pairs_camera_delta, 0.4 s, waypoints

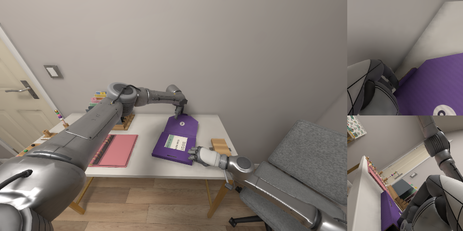R 83 218 595, -54 28 79, -75 -59 -30, 0, tips 23 48 87, 19 49 133, 7 47 80, -10 43 71. L 39 15 872, -10 92 39, -42 31 -85, 34, tips 14 -16 126, 16 -86 126, 7 -47 81, -11 -43 71. Base. Camera 557, 0 -82 -58

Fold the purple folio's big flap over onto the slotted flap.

R: position x=+1 y=+3 z=+3 rotation rx=-0.2 ry=+0.3 rz=-0.2 thumb thumb_x=+0 thumb_y=+0 thumb_z=+0 index index_x=+3 index_y=-13 index_z=-6 middle middle_x=+0 middle_y=+0 middle_z=+0 ring ring_x=+0 ring_y=+0 ring_z=+0 | L: position x=-11 y=-39 z=-71 rotation rx=+0.0 ry=-0.2 rz=-0.1 grip=+1 thumb thumb_x=+0 thumb_y=+0 thumb_z=+0 index index_x=+0 index_y=+1 index_z=+1 middle middle_x=+0 middle_y=+0 middle_z=-1 ring ring_x=+0 ring_y=+0 ring_z=+0
